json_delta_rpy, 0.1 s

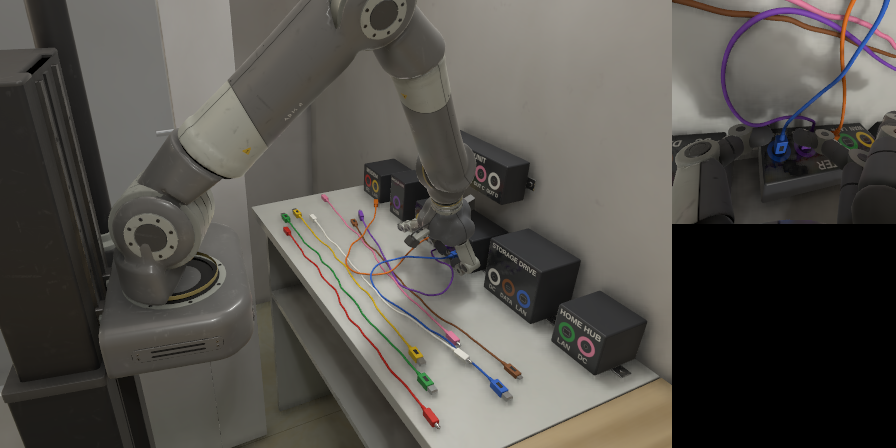R 607 196 39, 26 32 -91, -29 93 24, 25, tips 0 -27 160, 30 125 157, 0 21 160, -30 125 157. Camera 122 -699 648, 22 85 -47, 97 -25 0

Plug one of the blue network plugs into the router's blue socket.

{"arm": {"position": {"x": -0.8, "y": 0.0, "z": 0.1}, "thumb": {"thumb_x": 0.0, "thumb_y": 3.8, "thumb_z": -1.1}}}
